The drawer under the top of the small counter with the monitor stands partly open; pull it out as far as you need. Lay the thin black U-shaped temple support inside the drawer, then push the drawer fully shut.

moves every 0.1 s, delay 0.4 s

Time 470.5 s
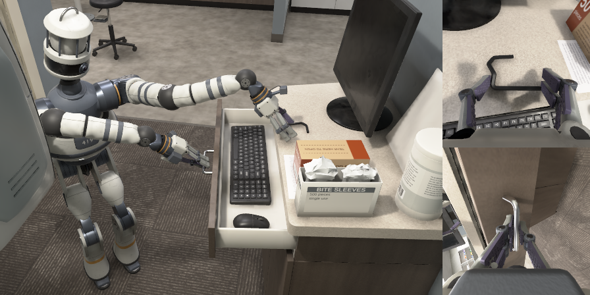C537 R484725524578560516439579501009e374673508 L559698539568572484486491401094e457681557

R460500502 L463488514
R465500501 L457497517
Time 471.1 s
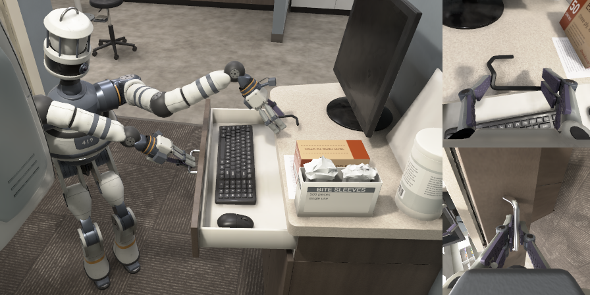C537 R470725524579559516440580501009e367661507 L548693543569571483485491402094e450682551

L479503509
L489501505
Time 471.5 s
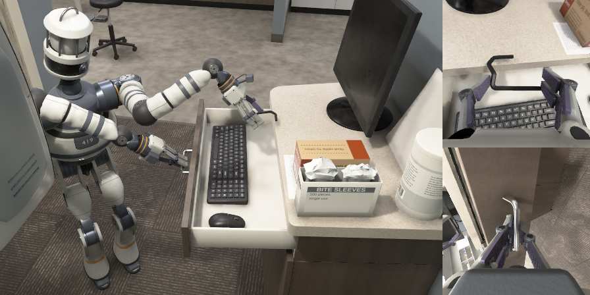C537 R466725525578560516439579501009e363656508 L531693550569571483485491402094e436685542

hold
L500505511500501501500
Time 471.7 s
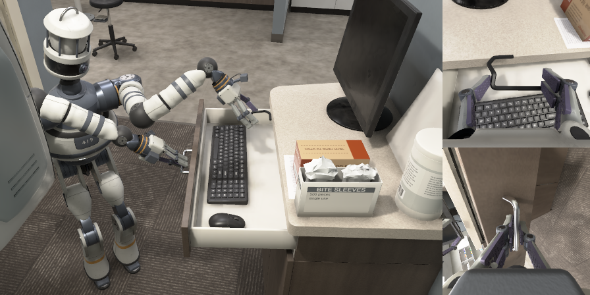C537 R466725525578560516439579501009e363656508 L527694552568571483485491401094e434687541

L500511524501502503500
L501516537501502504500
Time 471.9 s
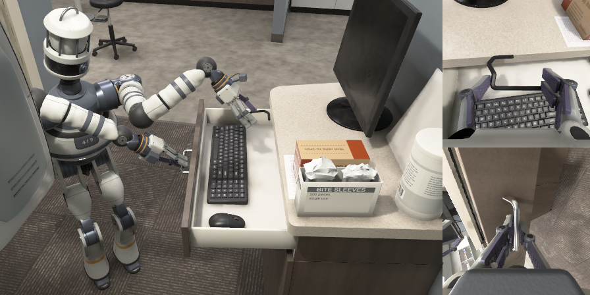C537 R466725525578560516439579501009e363656508 L527694552568572484486491401094e433687541

L501520544501502505500e516492508
L501527543502503505500e516492509
L501535537502503505500e516499508
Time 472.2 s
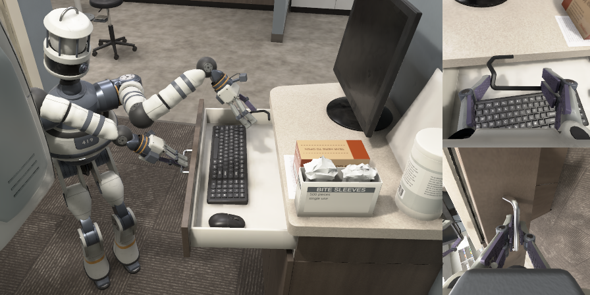C537 R466725525578561516439579501009e363655508 L526694553567572484485492401094e434687541

L506541526e513504506
L512545515501500503500e511504505
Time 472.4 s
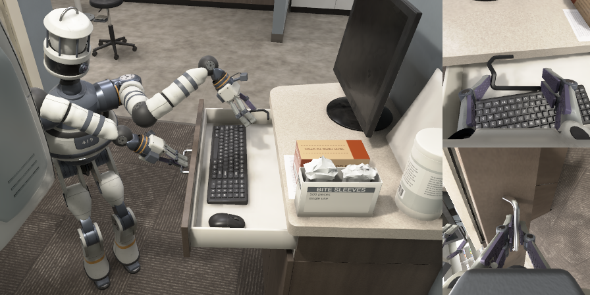C537 R466725525578561516439579501009e363655508 L527698560565574483483492402094e436687542

L521538506e513502507
L527532501501500500500e516504509
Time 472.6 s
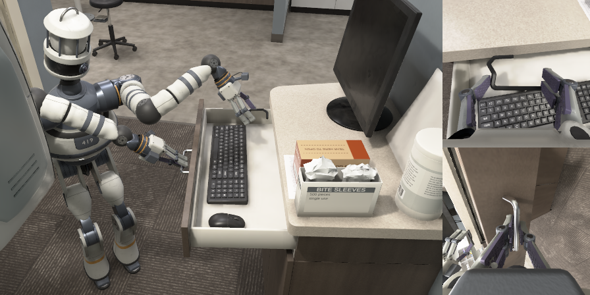C537 R466725525578561516439579501009e363656508 L527703569562576482481492402094e440685544

L525529500
L518526499
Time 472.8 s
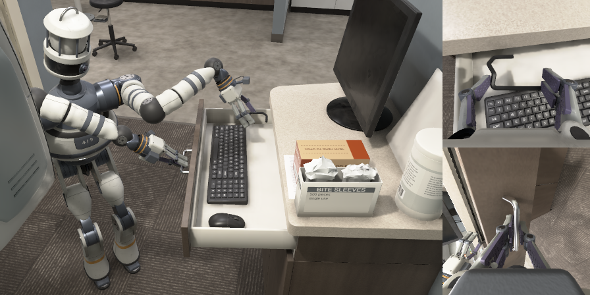C537 R466725525578561516439579501009e363655508 L528711575560578481480492402094e443685546

L510522499
L504515499500500499514
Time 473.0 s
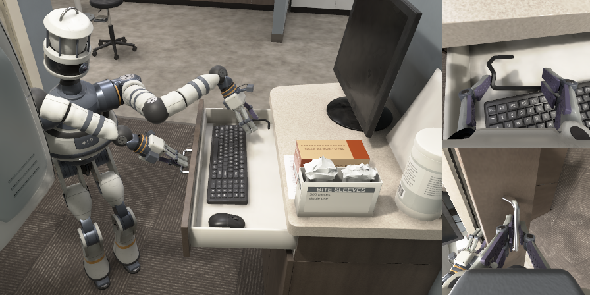C537 R466725525578561516439579501009e363655508 L532720577558579481480492402094e445686547

L500508499
hold
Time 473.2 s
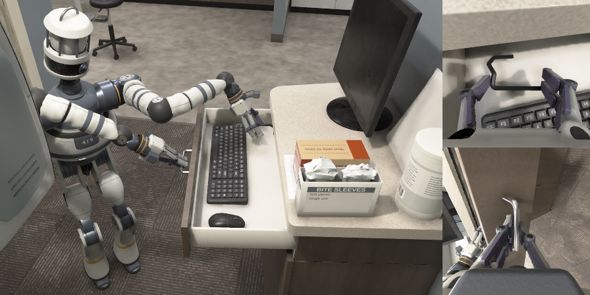C537 R465725525578561516439579501009e363655508 L537726577558579482480492402094e449688549

L500501500
hold
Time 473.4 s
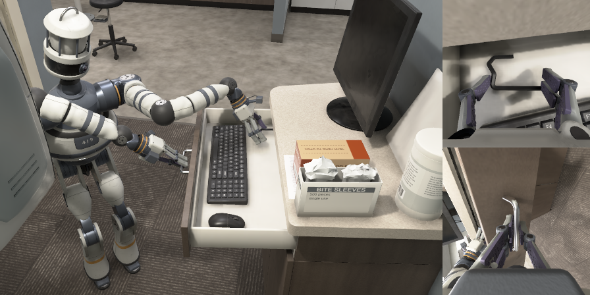C537 R465725525578561516438579501009e363655508 L540731577559579482480493402094e450690549

hold
L500498500
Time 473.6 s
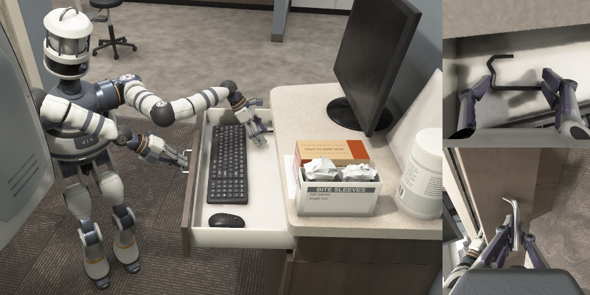C537 R465725525578561516438579501009e363655508 L540733577559579482480493402094e450691549

L496487501
L489475503500501500500
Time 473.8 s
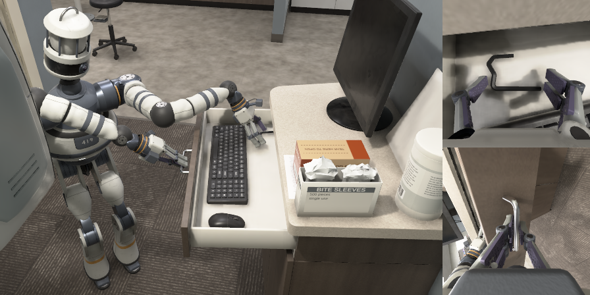C537 R465725525578561516438579501009e363655508 L540733577559579482480493402109e450692549

L475469505500503500500
L462469508500505500460
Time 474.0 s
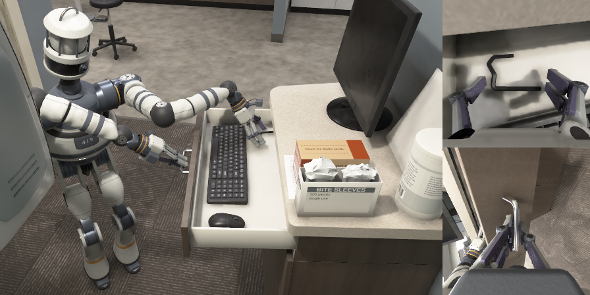C537 R465725525578561516438579501009e363655508 L540733577559579482480493402108e450692549

L453472509501507500460
L450475509502509500460
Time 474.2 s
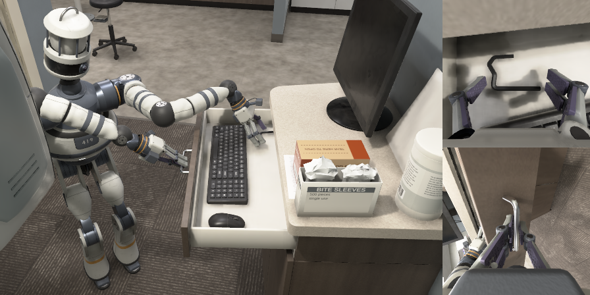C537 R465725525578561516438579501009e363655508 L539731577559579482480493402108e450691549

L451477509502513500500
L453477510502516500460
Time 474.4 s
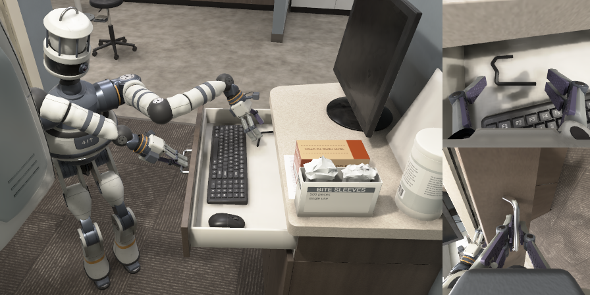C537 R466725525578561516438579501009e363655508 L535725578559578481478493403108e447687548

L455477509503519500460e492477505
L458479508503519500460
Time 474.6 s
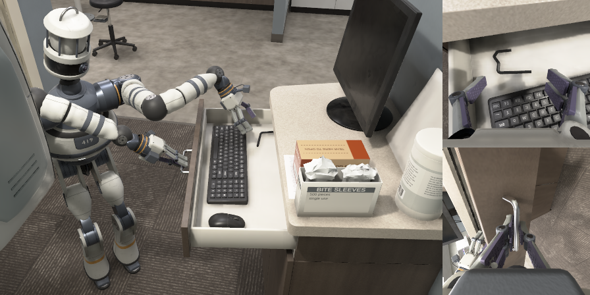C537 R466725525578561516438579501009e363655508 L525718580559578478473494404108e442682546

L466483507502515500460
L476488505501511500460
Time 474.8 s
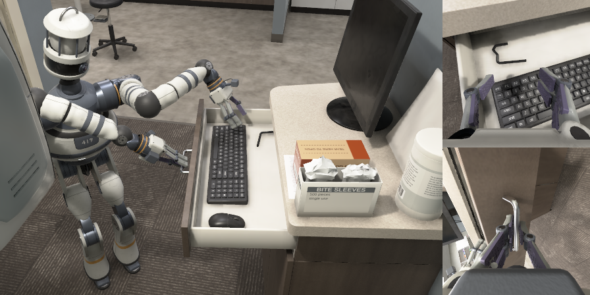C537 R466725525578561516439579501009e363655508 L515714581558577475465496406072e438678545

L487493502501506501460
L496498501500503501476
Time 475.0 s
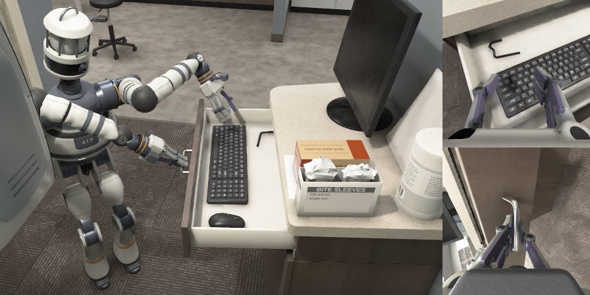C537 R466725525578561516439579501009e363655508 L505709583556577469454498411068e436673546

L499500500500501501500
hold
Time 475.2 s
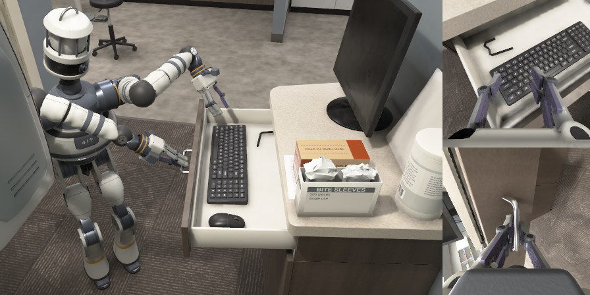C537 R466725525578561516439579501009e363655508 L498705585553577464444500417046e434669547

L500500500
hold
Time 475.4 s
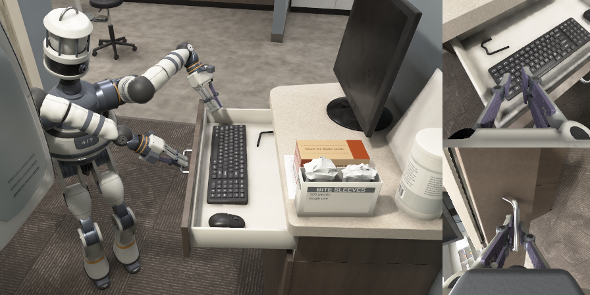C537 R466725525578561515439579501009e363655508 L495703585551577462440500420013e433667548

hold
hold
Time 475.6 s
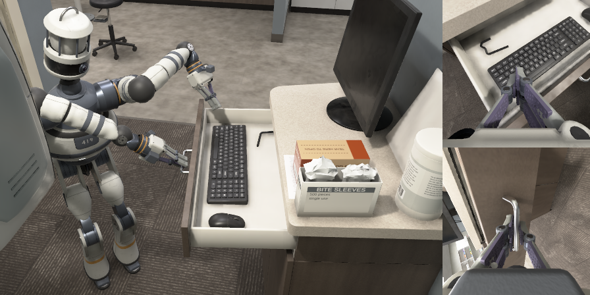C537 R466725525578561516439579501009e363655508 L495703585550577462439500421000e434666548

Re499504494
hold
R506500501e500511489
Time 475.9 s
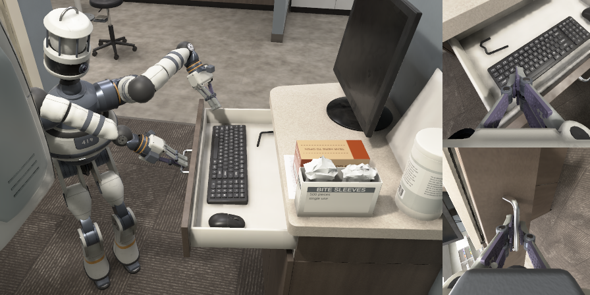C537 R466725525578561516439579501009e363655508 L495703585550578462439500420000e434666548

R514500500e507521486
R526500500e513533484
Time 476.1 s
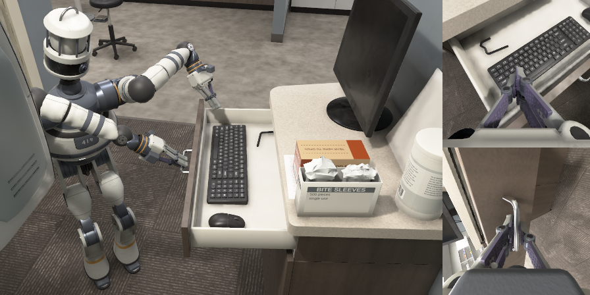C537 R466725525578561516438579501009e363655508 L495703585550578462439500420000e434666548

R534500500e518538488
R540500500e524543497
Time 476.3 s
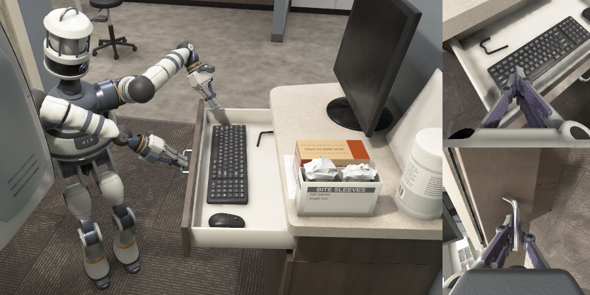C537 R466725525578561515438579501009e363656508 L495703585550578462439500420000e434667548

R542500499e526543506
R540500499e527540514
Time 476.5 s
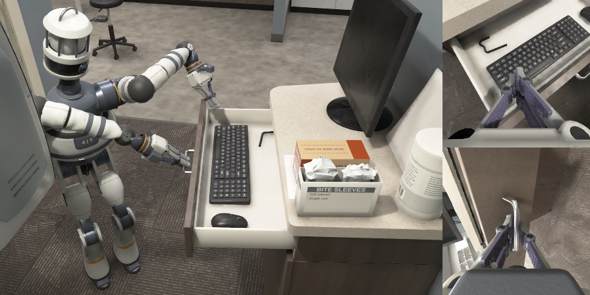C537 R469725525577561515438578501009e364660505 L494703585550578462439500420000e434666548

R535500499
R526499500
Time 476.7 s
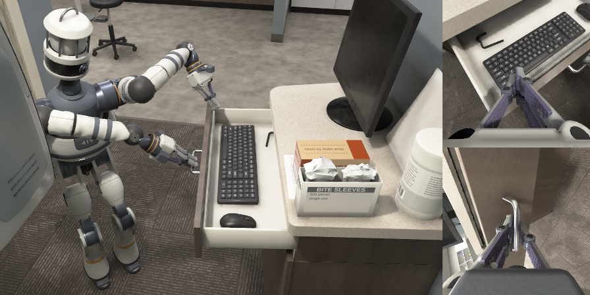C537 R476725524577562515437578501009e367667503 L494703585550578462439500420000e434667548

R519500500501500498514
R512500500
